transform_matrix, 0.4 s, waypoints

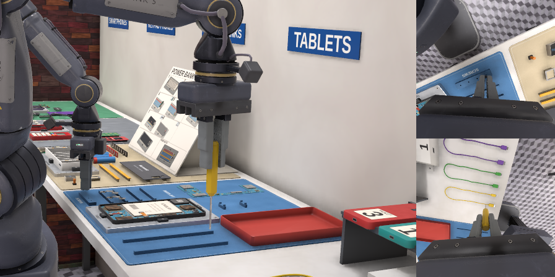R 348 -401 1075, 0 0 -100, -96 -27 0, 15. L 306 230 882, 0 0 -100, 49 87 0, 5. Base. Camera -86 -1355 1301, 40 90 -18, 92 -40 4
right matrix: 0.270 -0.963 0.002 0.348 -0.963 -0.270 -0.002 -0.401 0.003 -0.001 -1.000 1.075; gripper: 0.015
left matrix: -0.874 0.486 0.000 0.306 0.486 0.874 0.002 0.230 0.001 0.001 -1.000 0.882; gripper: 0.005
base: 0.000 0.000 0.000

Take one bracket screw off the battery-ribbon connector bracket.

right matrix: 0.270 -0.963 0.002 0.348 -0.963 -0.270 -0.002 -0.401 0.002 -0.002 -1.000 1.075; gripper: 0.000
left matrix: -0.869 0.495 0.004 0.307 0.495 0.869 -0.004 0.231 -0.006 -0.001 -1.000 0.879; gripper: 0.006
